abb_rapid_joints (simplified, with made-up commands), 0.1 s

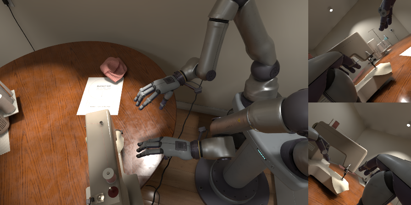R joints -6 26 140 -3 -57 -20, 546 -188 174, 60 16 -78, 76 20 62, 106, tips 16 -12 136, 28 115 137, 6 116 138, -18 116 134. L joints -28 49 122 17 -63 -23, 584 -10 122, 60 -19 -77, -73 25 -63, 106, tips 17 12 136, 28 -115 137, 5 -116 138, -18 -116 134. Camera 648 291 811, -14 -61 -78, -97 26 -2
T_ROB_R: MoveAbsJ [-5.7,26.2,139.5,-3.3,-57.1,-19.6], v10, fine, tool0;
T_ROB_R: g_MoveTo 105.6;
T_ROB_R: Set_thumb [16.4,-12.2,135.7];
T_ROB_R: Set_index [28.4,115.1,137.2];
T_ROB_R: Set_middle [5.5,115.8,137.8];
T_ROB_R: Set_ring [-17.6,115.8,133.9];
T_ROB_L: MoveAbsJ [-28.4,49.2,122.0,17.0,-62.6,-23.3], v10, fine, tool0;
T_ROB_L: g_MoveTo 105.6;
T_ROB_L: Set_thumb [16.5,12.5,135.6];
T_ROB_L: Set_index [28.4,-115.1,137.2];
T_ROB_L: Set_middle [5.5,-115.7,138.1];
T_ROB_L: Set_ring [-17.7,-116.2,133.9];

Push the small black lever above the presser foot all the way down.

Stop;
